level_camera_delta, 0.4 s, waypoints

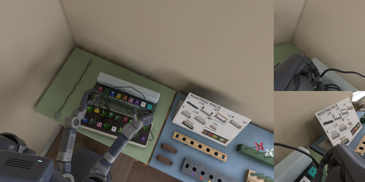R 161 1264 354, -2 70 71, 100 0 2, 3, tips 19 33 107, 18 57 108, 7 45 62, -11 43 55, -22 42 51. L -134 1216 430, 82 42 40, 43 2 -90, 2, tips 18 -35 106, 18 -58 107, 6 -45 63, -10 -43 56, -22 -42 50. Base. Camera 1477, 8 93 36, 100 -8 0

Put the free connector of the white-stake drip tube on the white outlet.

R500539522500501500497t500508495i502492495m500500501r500500500l501499500 L510517493498500499498t502494497i501507496m500501500r500500499l500500500
